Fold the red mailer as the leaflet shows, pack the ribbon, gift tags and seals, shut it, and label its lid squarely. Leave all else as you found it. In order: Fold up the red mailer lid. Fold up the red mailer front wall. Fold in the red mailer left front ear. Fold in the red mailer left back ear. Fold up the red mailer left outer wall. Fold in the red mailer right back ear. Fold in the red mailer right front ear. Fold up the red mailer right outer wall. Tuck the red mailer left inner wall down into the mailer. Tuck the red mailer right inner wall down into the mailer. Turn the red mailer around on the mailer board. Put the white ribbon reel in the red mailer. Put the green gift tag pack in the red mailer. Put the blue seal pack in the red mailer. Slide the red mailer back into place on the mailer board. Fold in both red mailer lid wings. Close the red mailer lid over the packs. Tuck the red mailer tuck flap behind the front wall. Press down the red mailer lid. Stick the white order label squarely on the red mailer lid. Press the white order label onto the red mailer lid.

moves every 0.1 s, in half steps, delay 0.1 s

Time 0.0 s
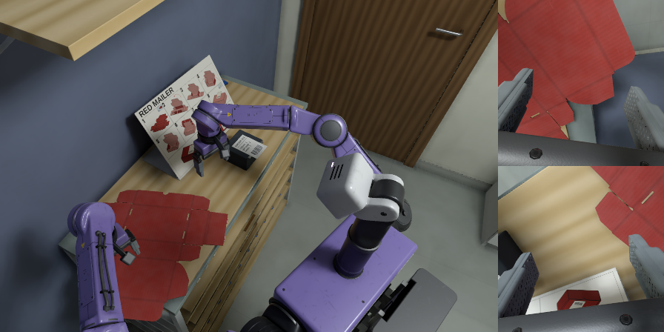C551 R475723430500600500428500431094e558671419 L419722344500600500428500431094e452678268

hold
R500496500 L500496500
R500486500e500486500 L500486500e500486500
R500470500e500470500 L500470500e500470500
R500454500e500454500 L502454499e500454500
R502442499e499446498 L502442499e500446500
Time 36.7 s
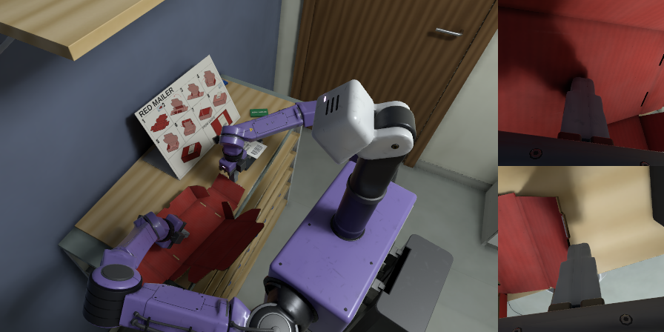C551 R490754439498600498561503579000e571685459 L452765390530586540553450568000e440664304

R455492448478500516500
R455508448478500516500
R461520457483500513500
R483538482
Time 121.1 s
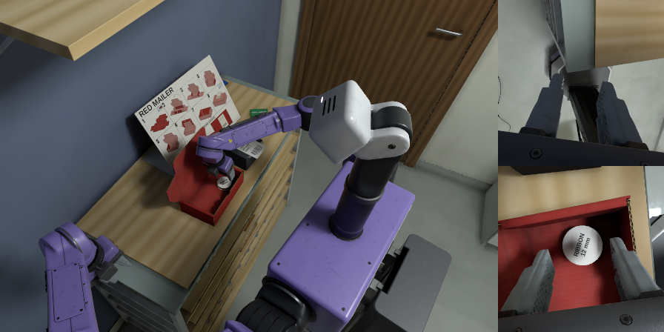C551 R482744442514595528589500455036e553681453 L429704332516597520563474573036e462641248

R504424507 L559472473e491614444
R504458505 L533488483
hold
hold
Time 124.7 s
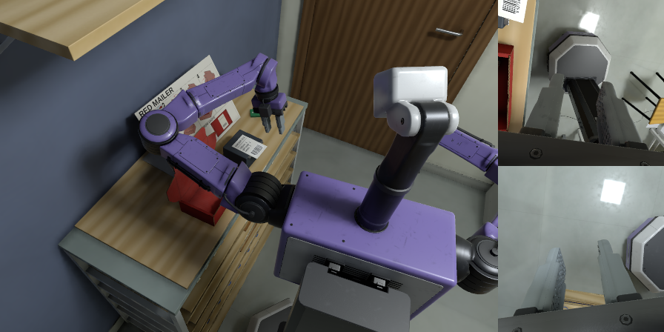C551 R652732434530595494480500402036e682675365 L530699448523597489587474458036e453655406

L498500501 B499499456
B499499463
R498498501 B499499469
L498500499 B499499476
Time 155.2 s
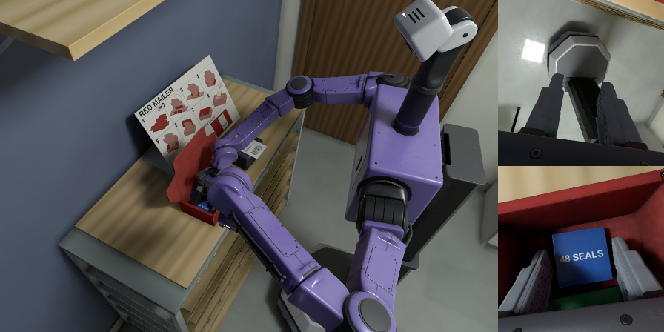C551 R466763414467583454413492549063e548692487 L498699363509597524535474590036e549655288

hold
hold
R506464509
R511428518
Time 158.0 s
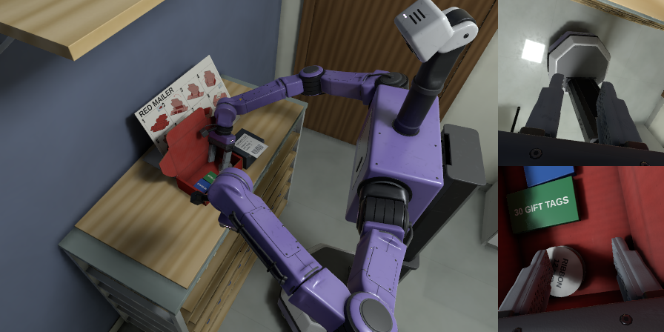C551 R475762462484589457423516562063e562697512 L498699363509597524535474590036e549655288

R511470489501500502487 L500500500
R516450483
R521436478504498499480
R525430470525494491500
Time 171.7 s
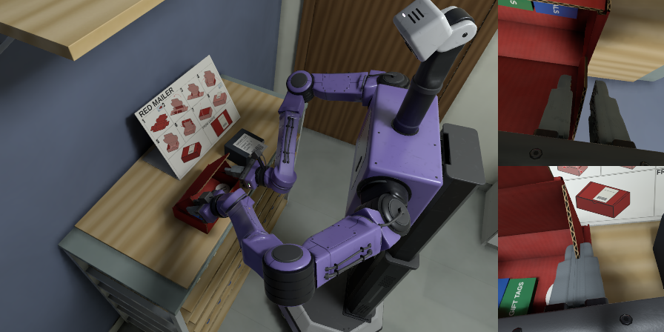C551 R485742441416533542544497590002e549690492 L460737398434565537449497414022e523657309

L513424441494508500500
L504424445486522495500
L501440466475538490500e545396513
L498454484468550488500
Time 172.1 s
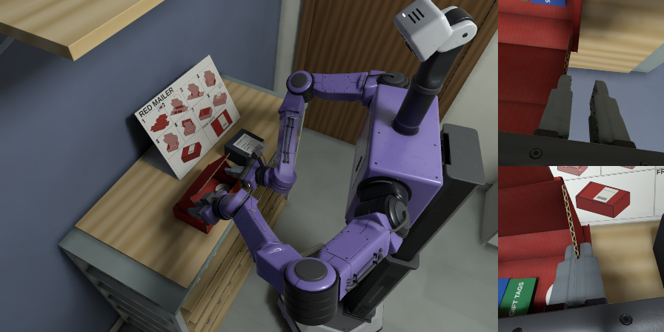C551 R485742441415532543544497590002e549690492 L463727390436566539445495417022e531652302

L491458490466548491500e520374573
L488458493469544494500e513442534
L491462496473540493500e500508492
L495468497473544491536
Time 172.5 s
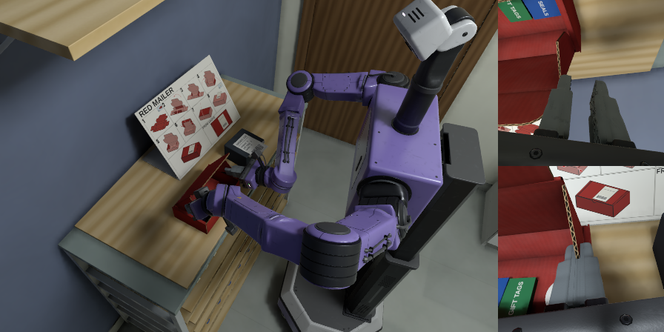C551 R485743441416533542544497590002e549690492 L462719388451577541424485437022e536634310

L495468505463556487500
L493466519455570485500
L492468539450578483500
L489474553450582483500
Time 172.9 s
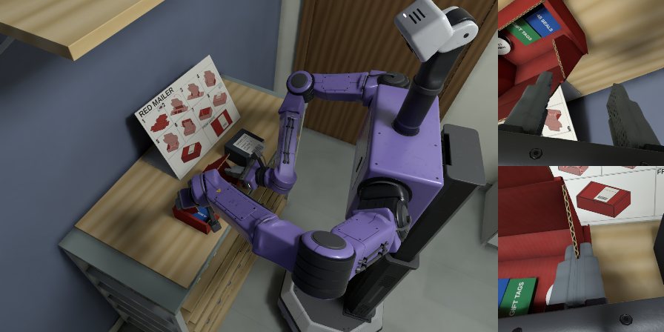C551 R485742441416533543544496590002e549690492 L461713389472589535406480474058e530638313

L489482559450582483500
L490486561450580483500
L497490565453572486500e450508636
L507492573459562488500e464512626
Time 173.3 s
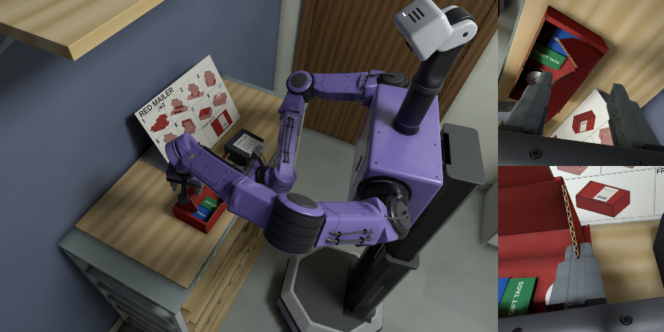C551 R485742441416533543544496590002e549690492 L459709398494599514404491526058e519637336

L528502579473540493500e481508596
L542508578
L535508553
L519504526
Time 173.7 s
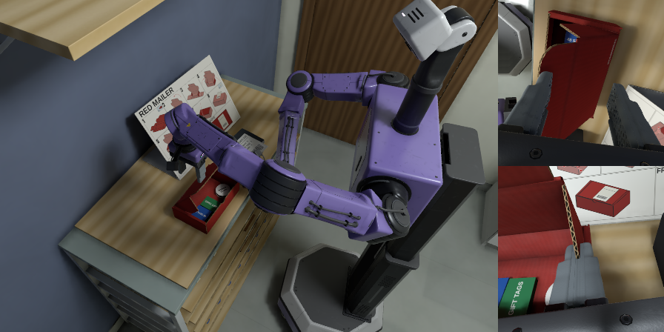C551 R485743441416533542544497590002e549690492 L462710410500600500412500548058e517638348

hold
hold
hold
L506512523500502500500
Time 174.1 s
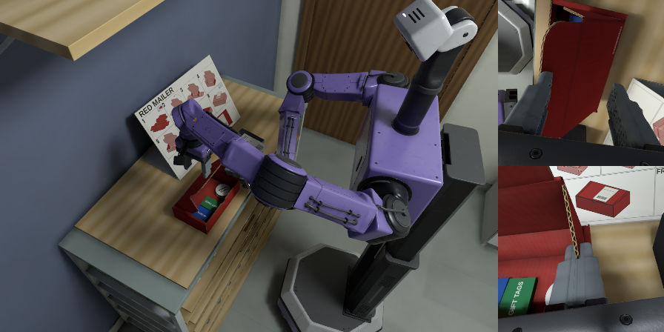C551 R485743441416533543544496590002e549690492 L465710413500600500412500548058e517638350

L516526543500504500500
L525534539
L527534515
L525536493
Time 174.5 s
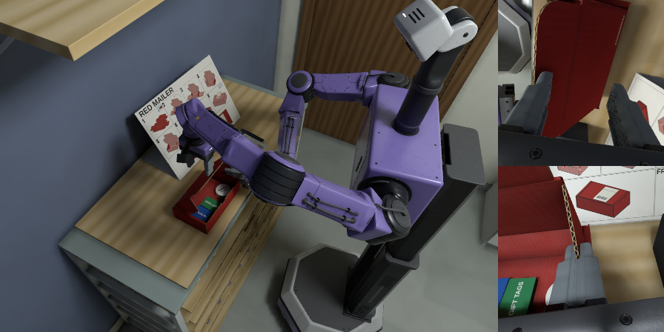C551 R485742441416533542544497590002e549690492 L467714419500600500413500549058e517639354

L523542485
L518550489
L509556494
L498554501
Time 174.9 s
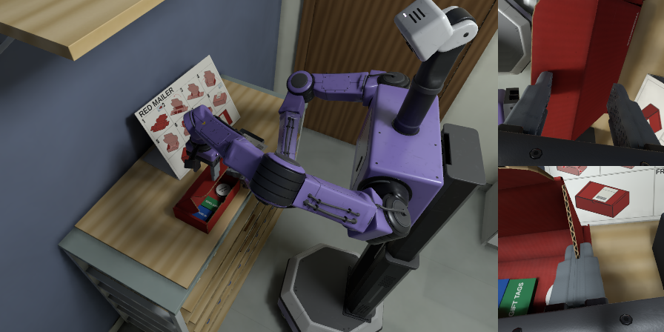C551 R485743441416532543544496590002e549690492 L471720417500600500413500549058e516639352

L490550503500500500500
L492540502496500493500
L496536499492500486494
L496526499499498498500e491520505
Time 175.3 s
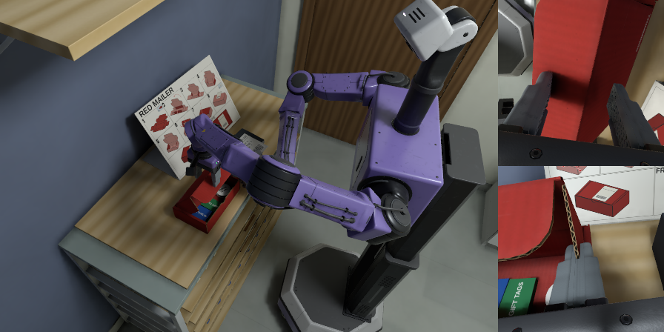C551 R485743441416533543544497590002e549690492 L471727417502600499413502549058e515642354

L492520502509498516494e500498477
L490516503518500535500
L490512503522500542492
L489510505525500545500
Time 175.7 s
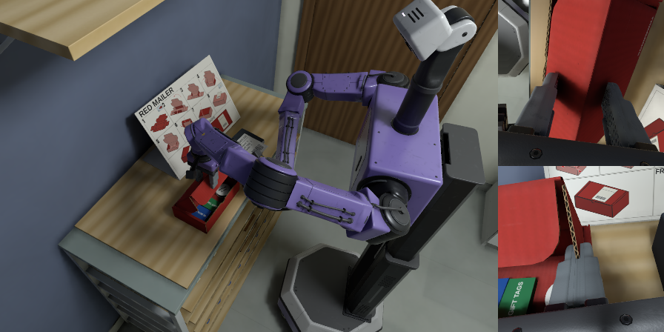C551 R485743441416533543544496590002e549690492 L470731418494600503413494549040e515642350

L489508505524500543490
L489506507523500539492
L493504504519500530496e517476487
L497502503512500520496
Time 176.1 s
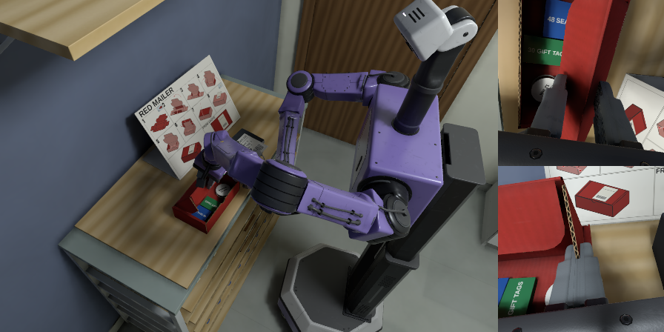C551 R485743441416533543544496590002e549690492 L468732419470594516418466546029e518636346

R501500498499498502511
hold
L498502501500500500497
R499500502500500500500
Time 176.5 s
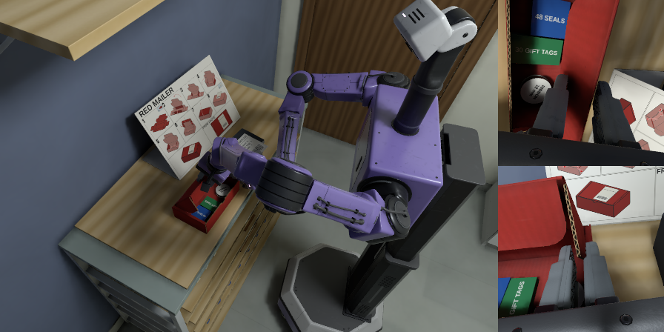C551 R485742441415533542544497590013e549690492 L468732419465591520420459545028e519635346

R502500501
R515494494
R533488483 L500502500
R551480474
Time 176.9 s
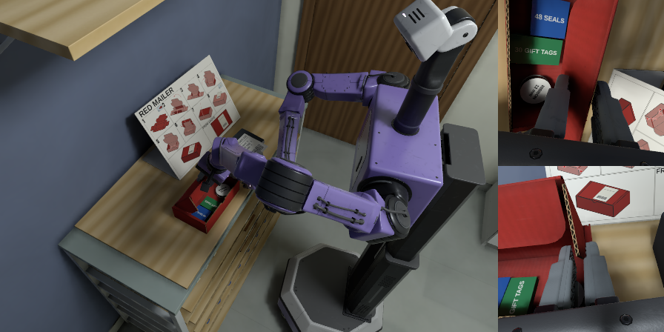C551 R487742440415533542544497590013e549689492 L468732419465591520420459545026e519635346

R563476472 L500502500500500500500
R567474494 L502504499501500504500
R564476520 L503508497504500507500
R560476546 L509514494509500516500
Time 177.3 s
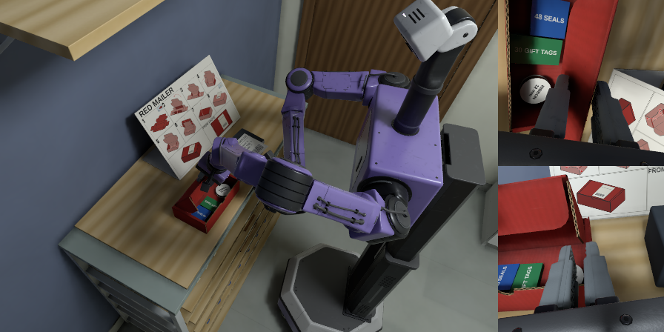C551 R496738436415532542543497590013e547684489 L468732419464591520421459545026e519635346

R557474555 L512520491513500523500e515478510
R544478548 L518528489517500531500e503496497
R530484535 L520534488518500535500e481534460
R514492519 L520538488521500538500
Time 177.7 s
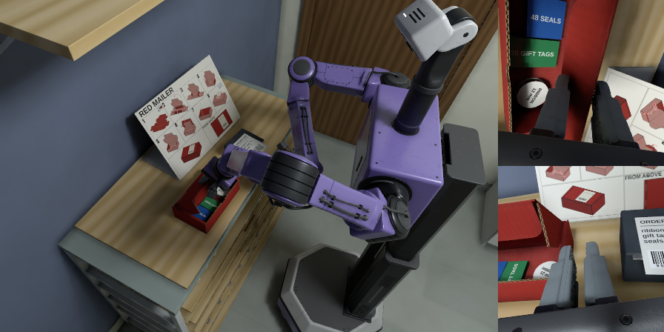C551 R506734444415533542543497590013e549677495 L470734418453585526426447542026e521632347

R505496509 L516536489523500539500
L511534493525500539500
L509532495522500535500
L508528498518500526500
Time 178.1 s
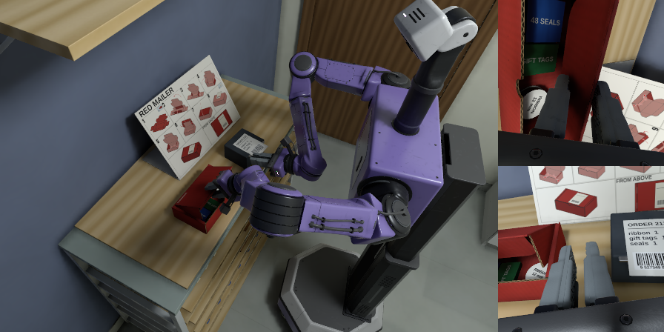C551 R508733447415533542544497590013e549675497 L473741416434566536443425533026e514649334

L508524498510500514504
L509518495494500487500
L511512493480500464506
L512506492469500446500
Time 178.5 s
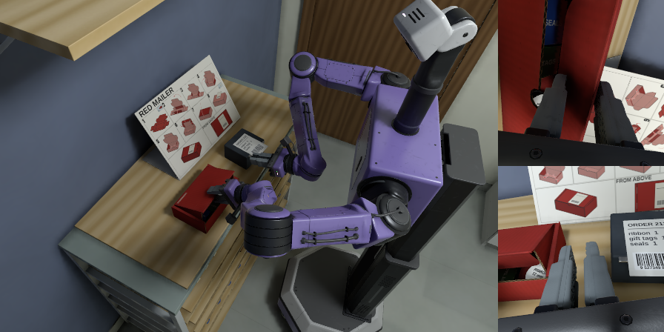C551 R508733447415533542544497590013e549675497 L475745415432562539446422530037e513651334

L516504491468500442509
L514500492471500446500
L512500492475498455500
L507496496479498460510e522466556
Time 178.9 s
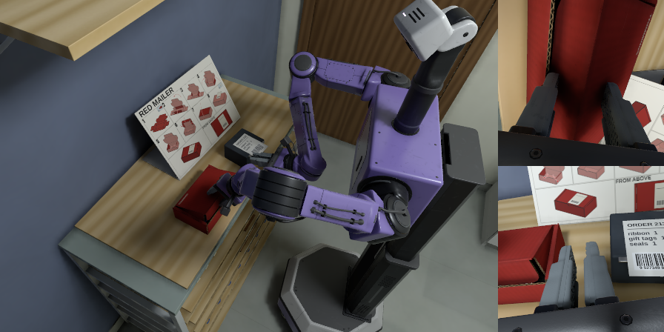C551 R508733447415533542544497590013e549675497 L477746413456586525425450543047e520633351

L507500496476498459500e488518503
L511504495472500450500
L514512492472500443500
L513518494473502447500
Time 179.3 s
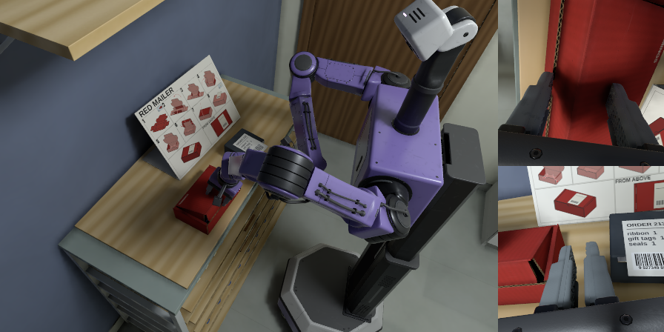C551 R508733447415532542544497590013e549675497 L478745413474596513416471546056e519635351

L512524497481502462500
L508528498
L506528498495500491500
L504526499
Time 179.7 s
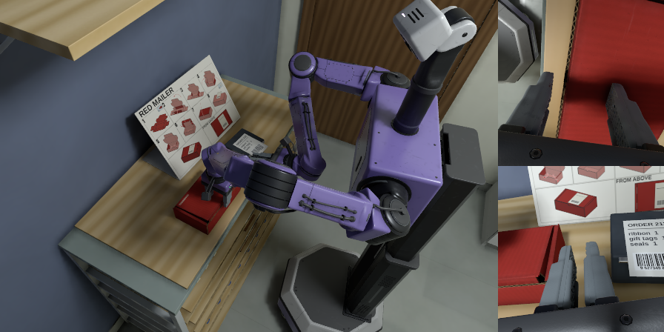C551 R508733447415533542544497590013e549675497 L480749412499600501413499549056e514645353

hold
hold
hold
hold
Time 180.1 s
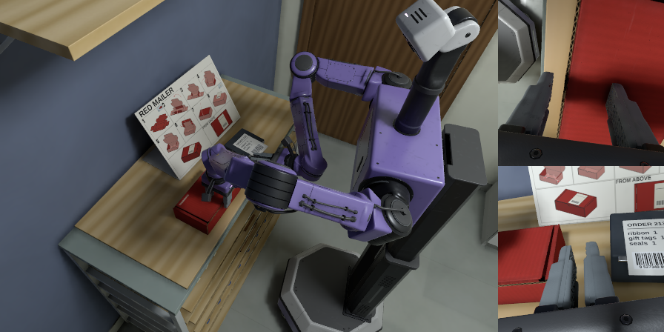C551 R508733446415532542544497590013e549675497 L480749412498600501413498549056e513645353

L503520497
L504520499
R492502502
hold
hold
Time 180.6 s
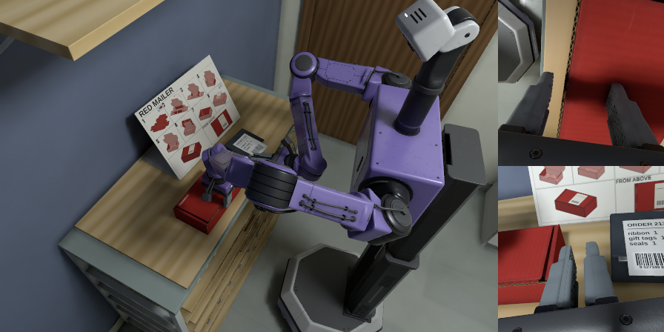C551 R508733447415532542544497590013e549675497 L480749412498600501413498549056e514645353

hold
L504518499
L504510499
L504502499
R496502501 L504494499
L504488499
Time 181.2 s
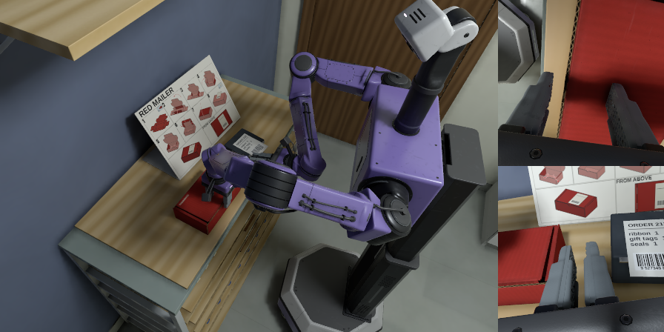C551 R507733447415533542544497590013e549675497 L480749412499600501413499549056e514645353

L504488499
hold
hold
hold
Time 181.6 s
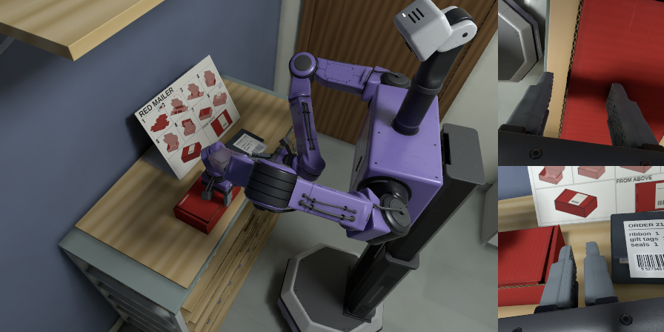C551 R507733447415533542544497590013e549675497 L480747412500600500413500549056e514644353

hold
L500506500
L500510500
L498512501
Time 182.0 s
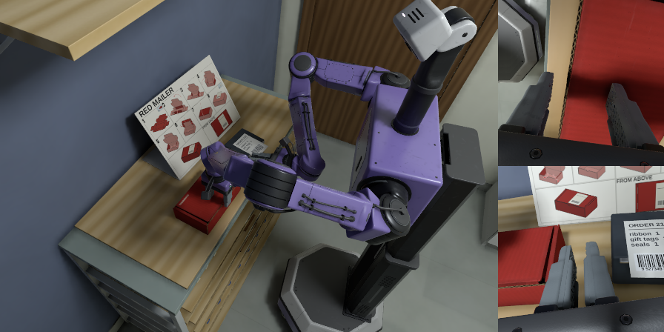C551 R507733447415533542544497590013e549675497 L480748412500600500413500549056e514644353

L496510501
L494508502
L494510502
L494512502
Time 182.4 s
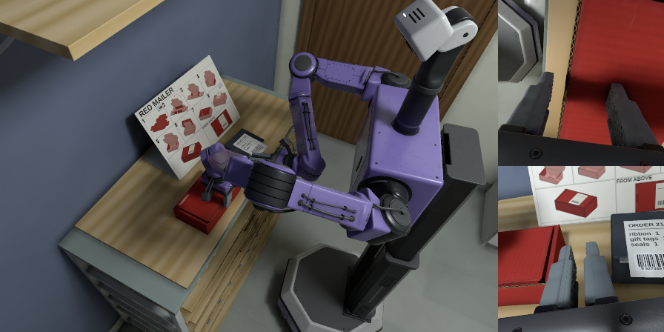C551 R507733447415532542544497590013e549675497 L480749412500600500413500549056e513645353

L494514502
L494518502
L494520502
L496520501
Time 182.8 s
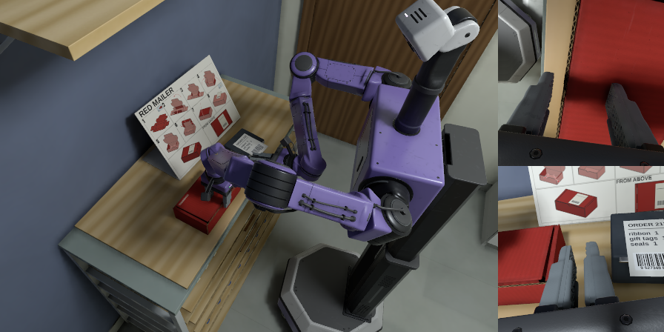C551 R508733447415532542544497590013e549675497 L479749413499600500413499549055e513645354

hold
hold
R463520500492486479500 L498514501
R431536498485472461487 L498506501
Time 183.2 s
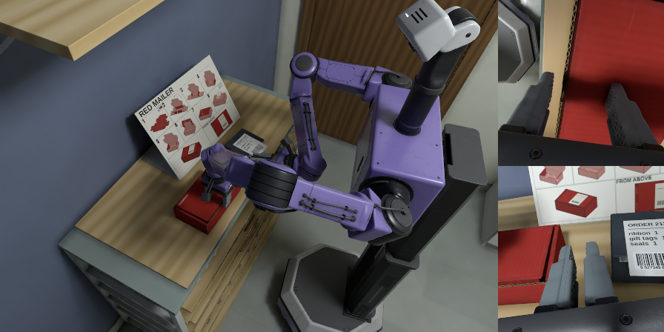C551 R508733446415532542544497590013e550677499 L479749413498600501413498549055e513645354

R405550501479460446500 L498498501
R404552499477458446500 L499492502498500499500
R412548491481466460500 L503486510502498506500
R429542482487476475500 L508484514508498512500
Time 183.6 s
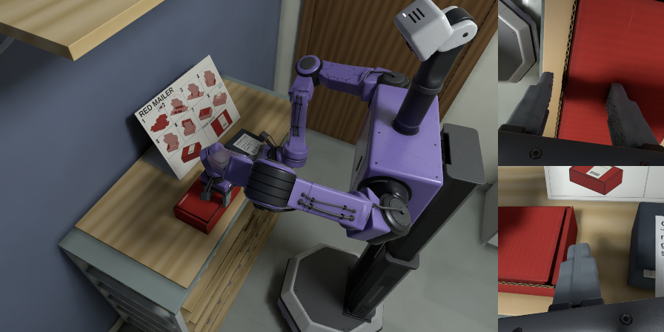C551 R493741446423560520523497597000e561690513 L479749413499600500413499549056e514644354

R454534484 L515488523512498522500e515470500
R479530491 L516496527515500525500e517468508
R495530497 L512504528513500523500e514474515
R501528502 L506508521509502516500e509484518
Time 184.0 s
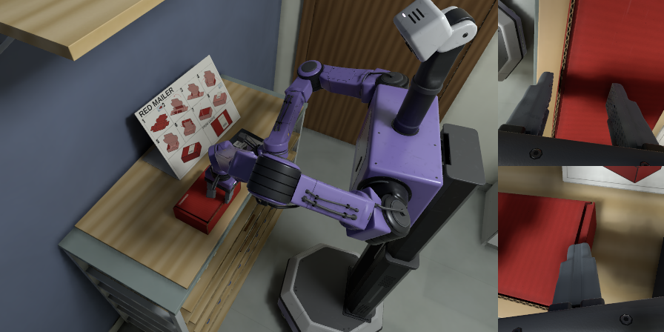C551 R485747444426567512516500599000e561694512 L481747417487599507413485548056e517639355

L502508514
R500518500
R500518500501500496500 L496504501
hold
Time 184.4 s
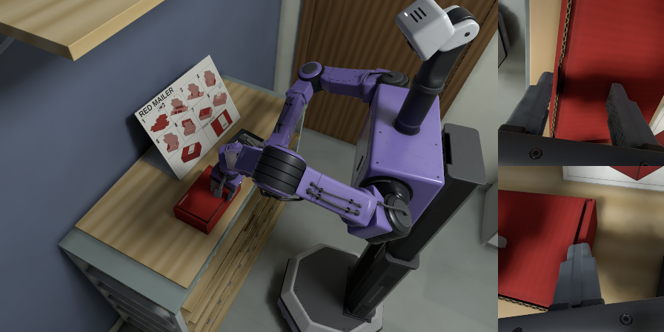C551 R485748444425565511516501599000e561694512 L482748419482598510415479548056e517638357

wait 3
L496502499
L494502500
hold
hold
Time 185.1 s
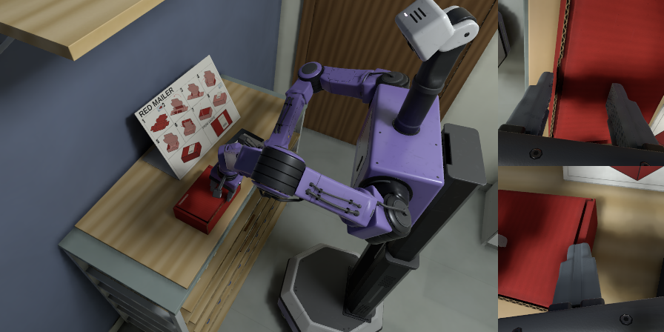C551 R485748444425565512516500599000e561694512 L481748419482598510415480548056e517639357

L496502501
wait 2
L492502502500498500500
L486504504
L481504505500496500500
L481502507
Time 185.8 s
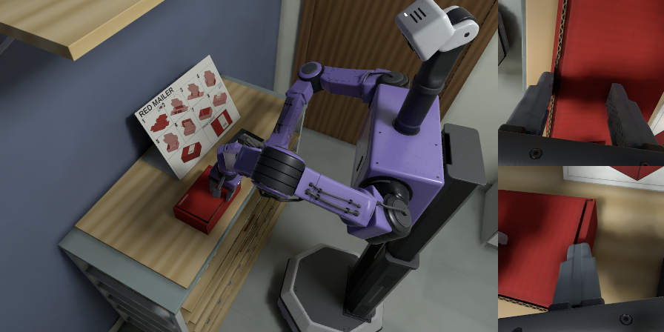C551 R485748444425565512516500599000e561694512 L480748419482598509414479547056e516639357

L485500506
hold
L489496505
L489492505
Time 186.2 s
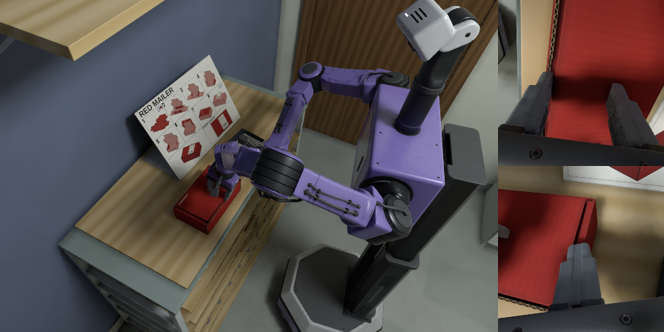C551 R485748444425565512516500599000e561695512 L479748420482598509414480547057e516640358

L489488505
L490486503
L490490503
hold
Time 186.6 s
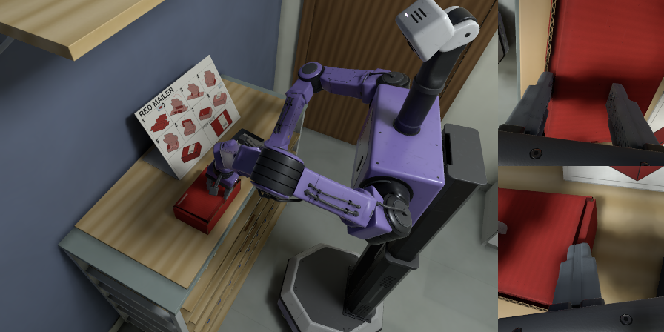C551 R485748444425565512516500599000e561694512 L478746420482598509414480547057e517639357

hold
L492500502
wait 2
L492506502
L494512502
L494518502
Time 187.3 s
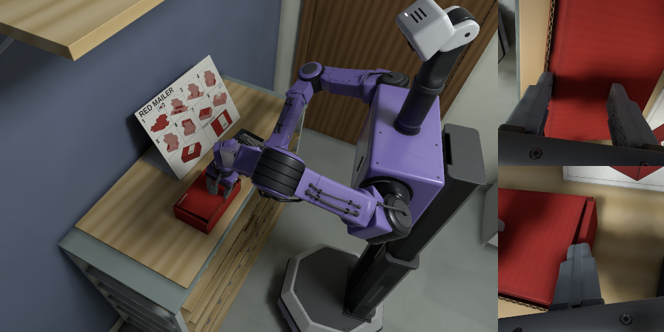C551 R485748444425565512516500599000e561695512 L478746420482598509414480547057e516639357

L494518502
L494516502
L494512502
hold
